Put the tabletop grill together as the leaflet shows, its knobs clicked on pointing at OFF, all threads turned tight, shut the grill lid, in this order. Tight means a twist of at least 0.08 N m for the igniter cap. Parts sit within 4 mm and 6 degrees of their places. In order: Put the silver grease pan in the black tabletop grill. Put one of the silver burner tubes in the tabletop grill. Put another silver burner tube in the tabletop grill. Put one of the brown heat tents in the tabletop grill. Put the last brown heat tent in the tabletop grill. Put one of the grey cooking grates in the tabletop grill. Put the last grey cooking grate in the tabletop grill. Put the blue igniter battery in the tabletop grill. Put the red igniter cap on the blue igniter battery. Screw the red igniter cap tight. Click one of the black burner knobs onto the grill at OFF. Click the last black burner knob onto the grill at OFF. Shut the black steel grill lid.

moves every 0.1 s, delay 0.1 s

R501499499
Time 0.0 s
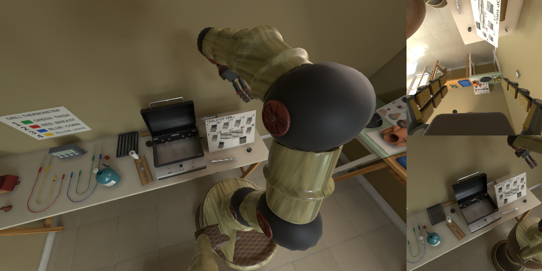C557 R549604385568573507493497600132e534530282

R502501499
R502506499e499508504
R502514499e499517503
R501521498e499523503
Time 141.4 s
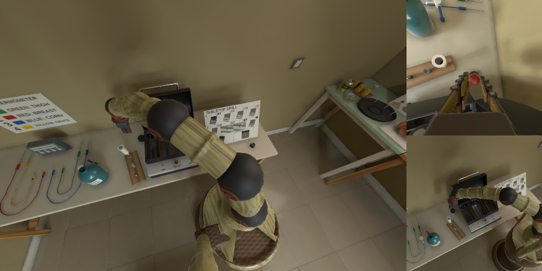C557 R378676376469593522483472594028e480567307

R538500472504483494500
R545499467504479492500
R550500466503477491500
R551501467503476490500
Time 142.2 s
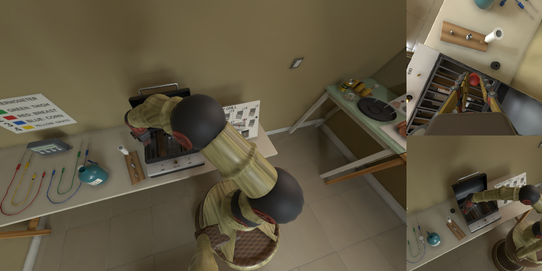C557 R409677355476596516433472568028e500551293

R554500470499473488500
R554500471498473488500
R554500472497472489500
R553501473496473489500
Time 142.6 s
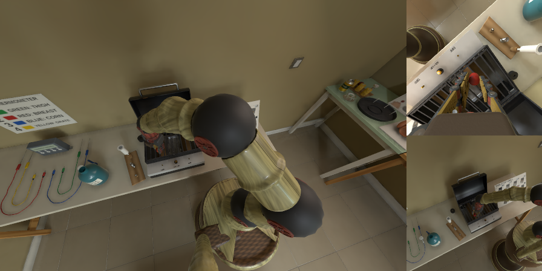C557 R434678341487599509407485533028e510545286

R547507477496476490500
R537513482497481492500
R522518489498488495500
R509519495
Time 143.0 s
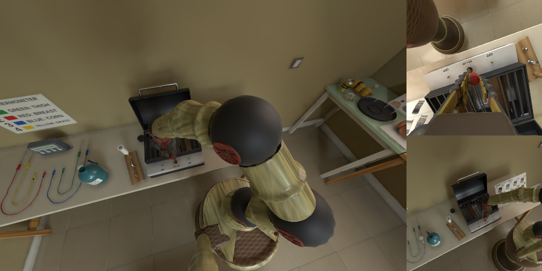C557 R453681332498600502400498500028e516543283

R503512499
R502503500500500500500
hold
hold
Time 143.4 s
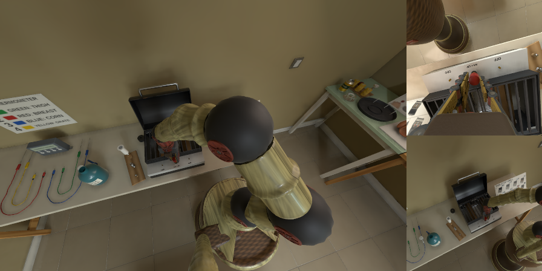C557 R455687331500600501400500495028e515544284

hold
hold
R500500500
R500500500
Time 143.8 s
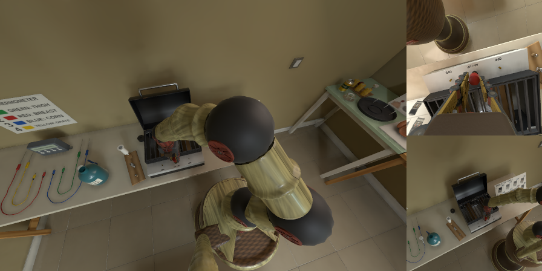C557 R455687331500600501400500495028e514544284

R501499500
hold
hold
hold
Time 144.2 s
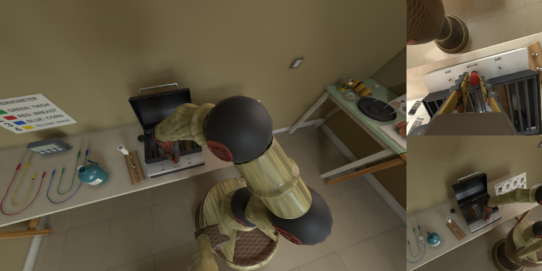C557 R455687331500600501400500495028e514544284

R501500499
R501502498499499500500
R501504498
R501504499
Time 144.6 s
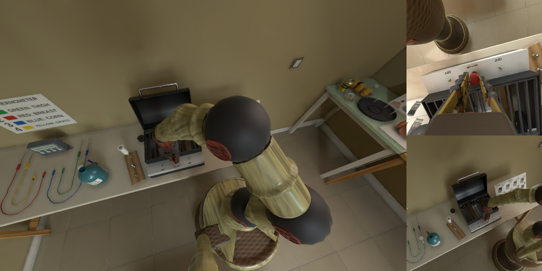C557 R455688331501600500400501494028e514545285

R501504499
R501504499
R501504499
R501504499
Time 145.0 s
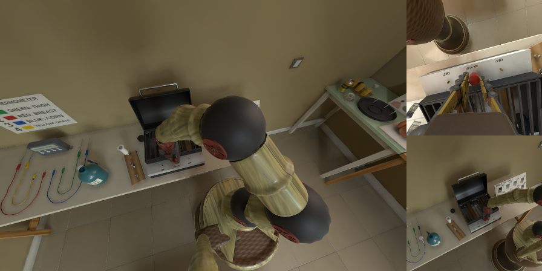C557 R455691331501600500400501494028e512546286

R501504499
R502504499
R502504500
R502498499
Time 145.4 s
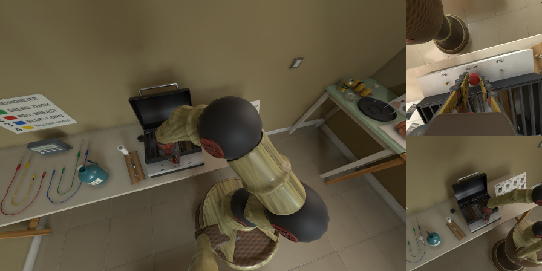C557 R455692331500600500400500494028e511546287

R502498499
hold
hold
hold
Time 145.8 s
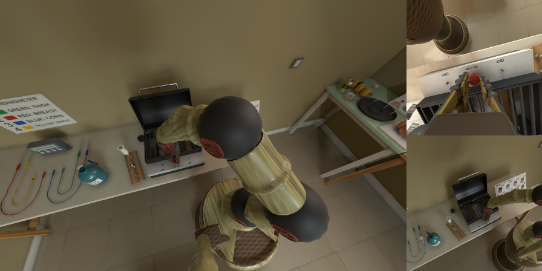C557 R455692331500600500400500494028e511546287

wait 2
R502500500
R502502500
R501502500
R501502499
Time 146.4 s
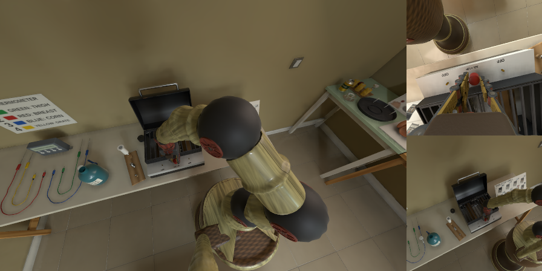C557 R455693331500600500400500494028e511547287

R501498500
hold
hold
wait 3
R502498500500524500504
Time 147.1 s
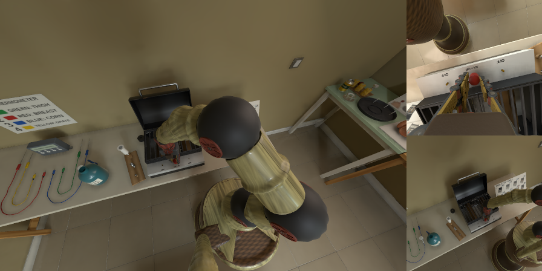C557 R455693331500600500400500494028e511547287

R502498501500549500500
R502499501500560500500
R503499501500560500500
R503498501501560500500
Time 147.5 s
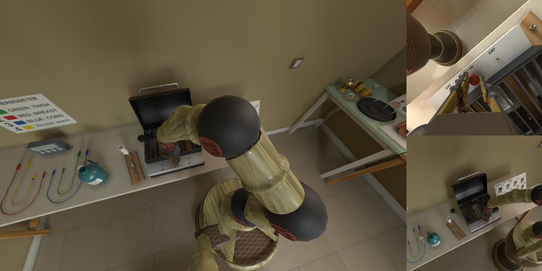C557 R455693331500600500407500538028e511547288

R503498501501557500500
R503498501500537499500
hold
hold
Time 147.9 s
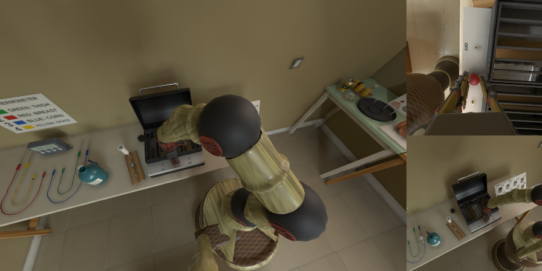C557 R455693331499600500464500593028e512546288

hold
R503498500501521500500
R503498500501541500500
R503498501500550499500
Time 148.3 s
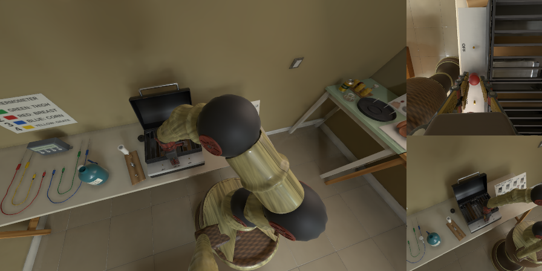C557 R455693331499600499479500598028e512546288

R503499500500551499500
R502499500500552499500
R502498500500552500500
R502499500500551500500
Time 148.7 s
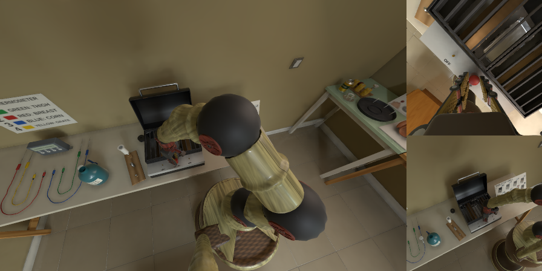C557 R455693332499600499541501591028e511546288

R502499500500551500500e500503500
R502499500500551500500
R502498500500548500510
R502498500500531500505
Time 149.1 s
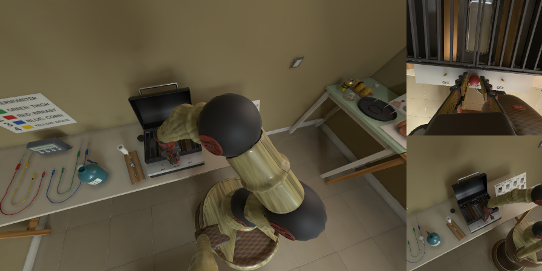C557 R455692332499600500595501531028e511546288

hold
R502498500501502500500
hold
hold
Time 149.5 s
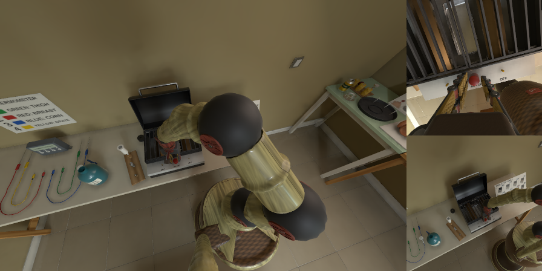C557 R455692332499600500600501504036e511545288

hold
hold
hold
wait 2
R501494499500495500500
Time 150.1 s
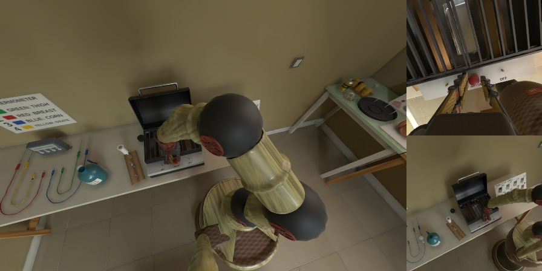C557 R455693331499600500600501504034e511545287

R501490499500487500500
R501490499500469500500
R501493499500452500500
R501497499500443500500
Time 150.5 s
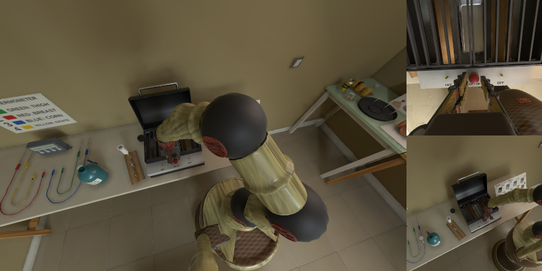C557 R455690331499600500594501535034e512544286

R501498498500441500500
R502499498500441500500
R502498498500441500500
R502498499500441500500
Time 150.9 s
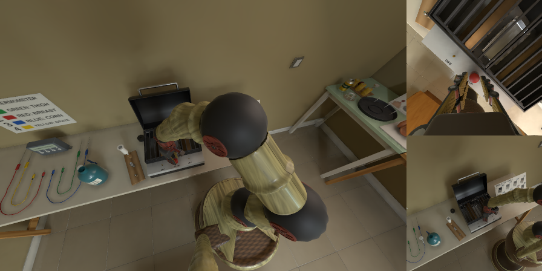C557 R455690331499600500536500593034e513544286

R501498499500441500500
R501499499500441500500
R501499499500441500505
R502498500500441500500
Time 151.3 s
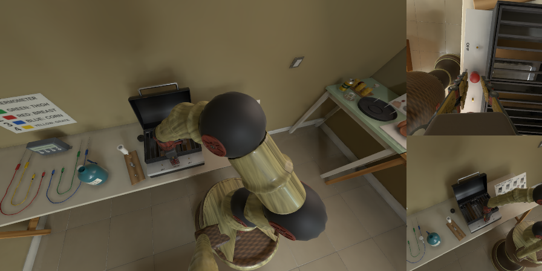C557 R455690331500600499452501588034e512544286

R502498500500441501500
R501499500500441501500
R501502500500445500500
R501505500500462500500
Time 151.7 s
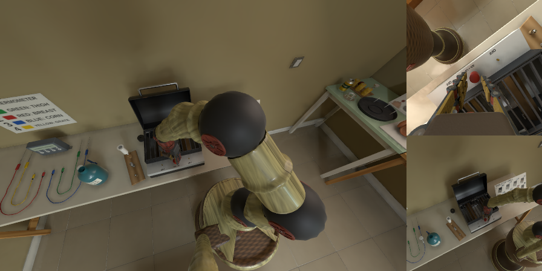C557 R455690331500600500402500522039e512544287

R501507500500482500484
R502504500501494501500
hold
R502498499
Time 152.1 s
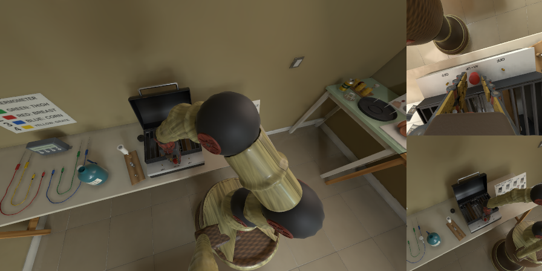C557 R455692331501600500400501496038e511545288

hold
hold
R502499498499504499500
R502499499499525499500
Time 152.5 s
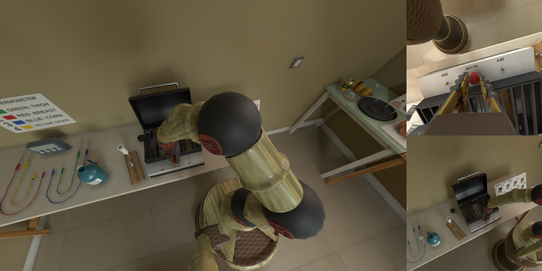C557 R455692331500600501400500496028e511545287

R502499499500548500500
R502499499500560500500
R501499499500562500500
R501499499500562500500
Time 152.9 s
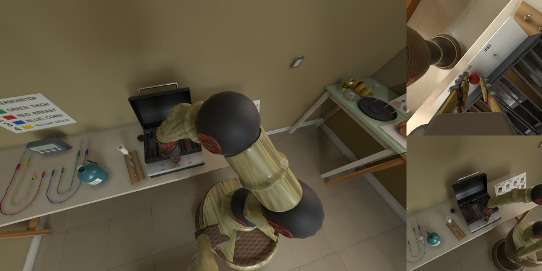C557 R455692331500600500420500560028e510545288

R501499499500561500500
R500499499499561500500
R500499500500562501500
R500499500500562501500
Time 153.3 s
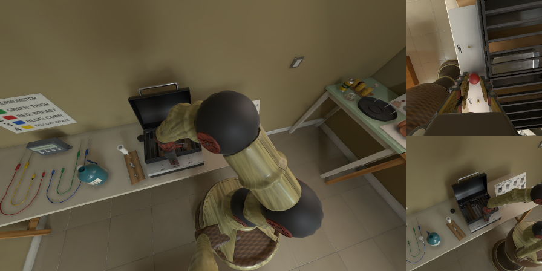C557 R455693331500600500496500600028e510545288

R500499500500562501500
R500499501500562500500
R500499501500562500500
R500499501500562501500
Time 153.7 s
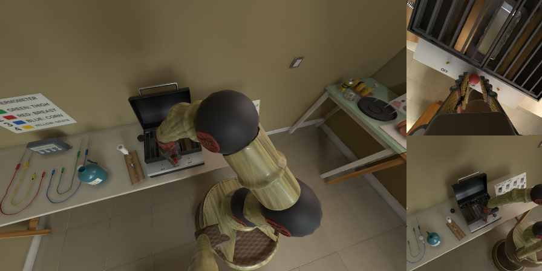C557 R455693331500600499576500565028e510545289

R501499501501558501510
R501499501501537500505
R501499502501514500500
hold
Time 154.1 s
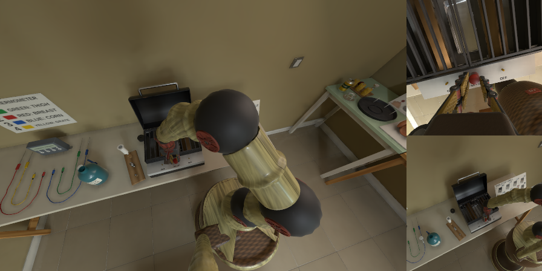C557 R455693331500600499600500504028e510544289

hold
hold
hold
hold
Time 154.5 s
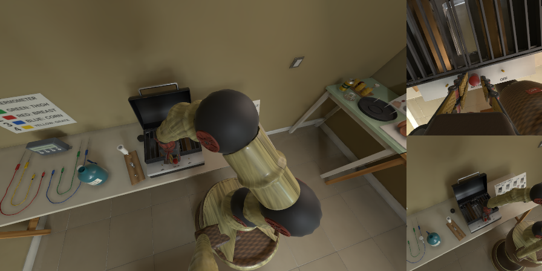C557 R455693331500600500600500504034e510544288

hold
hold
R501494499500495500500
R501490499500487500500
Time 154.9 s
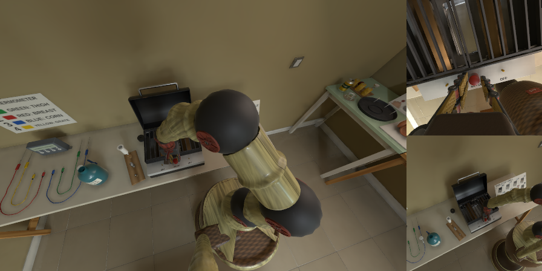C557 R455693331500600500600500504034e510544288

R501490499500469501500
R502493498500452500500
R502496498500443500500
R501498499500441500500
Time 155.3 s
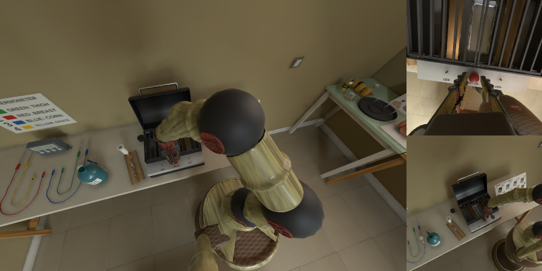C557 R455690331500600500585500553034e511543287

R502499499500441500500
R502498499500441500500
R502498498500441500500
R501498499500441500500
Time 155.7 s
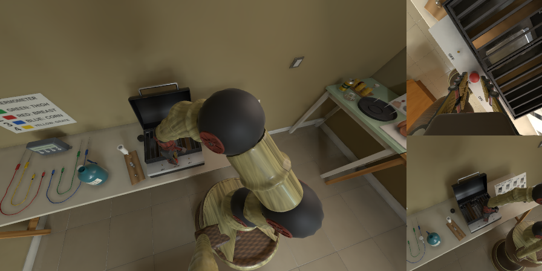C557 R455690331500600500515500599034e511543287

R501499499500441500500
R501499500500441500505
R502499499500441500500
R502498500500441501500
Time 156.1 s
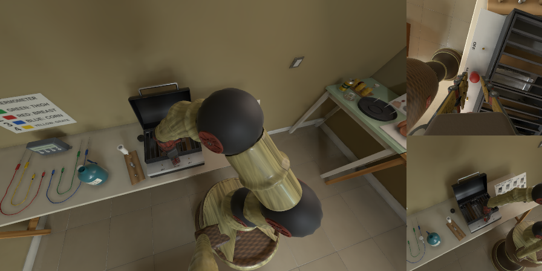C557 R455690331501600500435501576034e511543287

R502499500500441501500
R501501500500445500500
R501505500500462500500
R501507500500481500484
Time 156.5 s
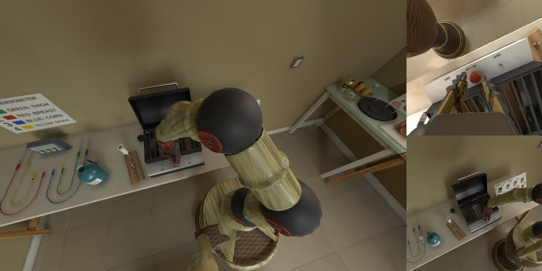C557 R455691331501600500400501506039e510543288

R501505499
hold
R502498499
hold
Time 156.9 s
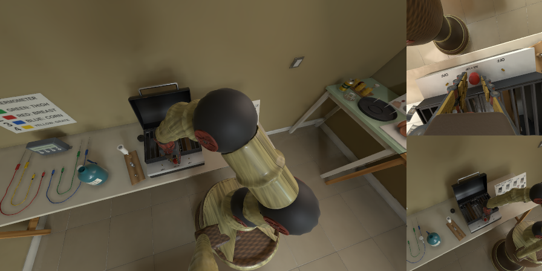C557 R455693331501600500400501496033e509544289

hold
hold
hold
R502498499500504500500
R502498499500525500500
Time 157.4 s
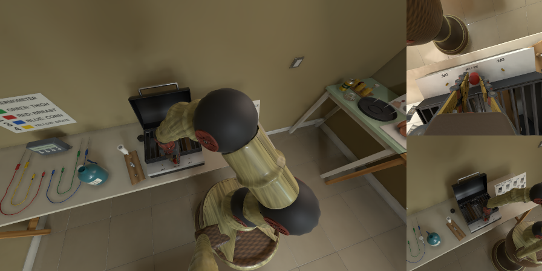C557 R455693331500600500400500497028e510544289

R502498500500547500500
R502498500500559500500
R502498500500562500500
R502498500500563500500
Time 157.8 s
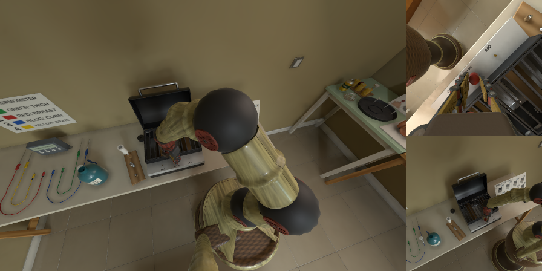C557 R455693331500600500420500559028e510544289

R502498500500562500500
R501498500500562500500
R501498500500562500500
R501498500500562500500
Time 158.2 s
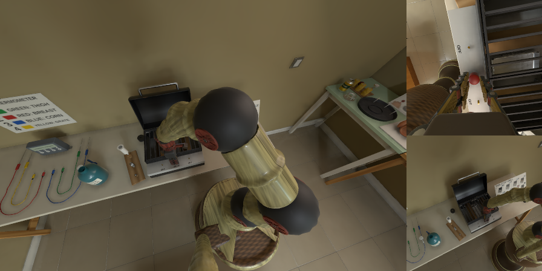C557 R455693331500600499497501600028e510544289

R501498500500562500500
R501498500500562500500
R501498500500561500500
R501498500500561500500
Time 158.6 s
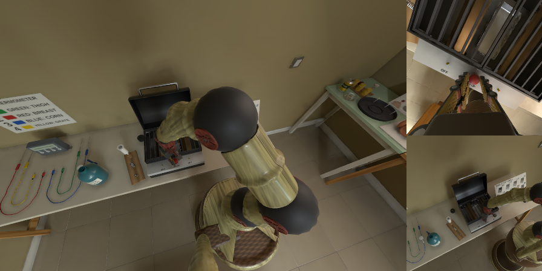C557 R455693331499600500576501565028e509544289

R501498500500558500510
R501498500500537500505
R501498500500514500500
hold
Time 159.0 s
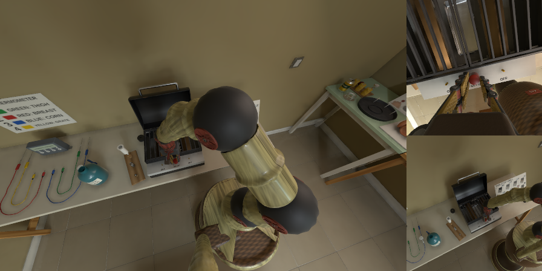C557 R455693331499600500600501504028e509543289

hold
hold
hold
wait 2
R502494500500495500500
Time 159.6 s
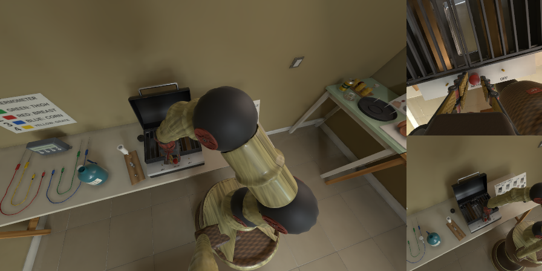C557 R455693331499600500600501504033e509543289

R502490500500488500500
R501490499500470500500
R501494498500452500500
R501497498500443500500
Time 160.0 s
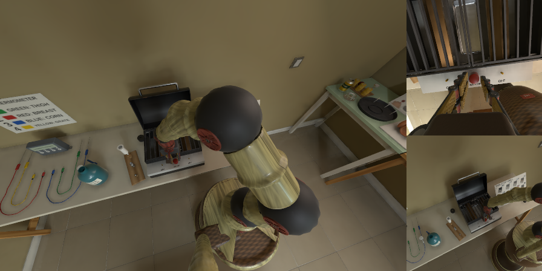C557 R455690331499600500597501525033e510542288

R502498499500441500500
R502498499500441500500
R502498499500441501500
R502498499500441501500
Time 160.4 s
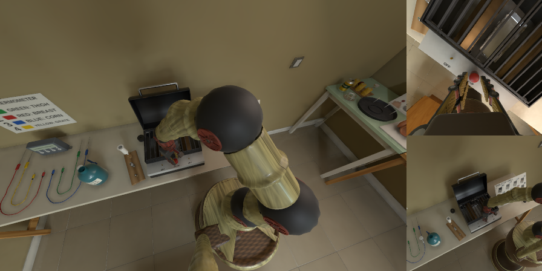C557 R455690331500600500546500589033e510542288

R502498499500441500500
R501498499501442500500
R500498499500442500506
R501498499500441500500
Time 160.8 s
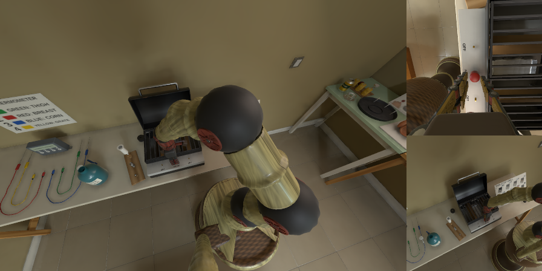C557 R455690331500600500463500593033e510542288

R501499500500441500500
R502500500500441501500
R502502500500445501500
R502505500500462500500
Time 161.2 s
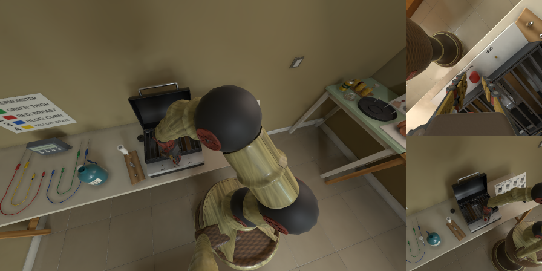C557 R455690331500600500406500533039e510542288

R501507500500482500484
R501504500500494500500
R501500499
hold
